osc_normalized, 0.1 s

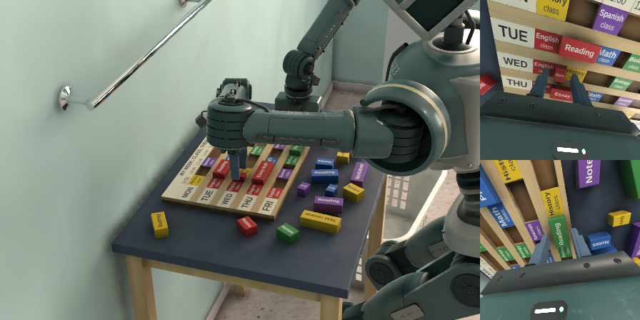R 408 -60 49, 0 1 -100, -97 -23 0, 42. L 466 134 47, 0 0 -100, 22 -98 0, 42. Base. Camera -343 1368 983, 47 -71 -52, -85 -53 -3

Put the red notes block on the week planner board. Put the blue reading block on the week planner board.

[-0.019, 0.016, 0.040, 0.000, -0.001, 0.111, 0.24, -0.026, 0.035, 0.047, 0.000, -0.001, -0.053, 0.24, 0.000, 0.000, 0.000]
